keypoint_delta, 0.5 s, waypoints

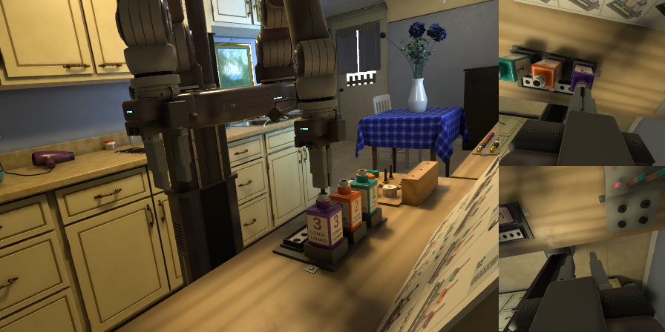R -134 118 485, 0 100 1, -68 1 -74, 30. L 120 185 595, 0 100 -1, -67 -1 -74, 6. Base. Camera 347, -3 23 97, 99 11 0

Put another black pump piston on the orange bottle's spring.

R500500500 L500498500490499489509499510 B500500500
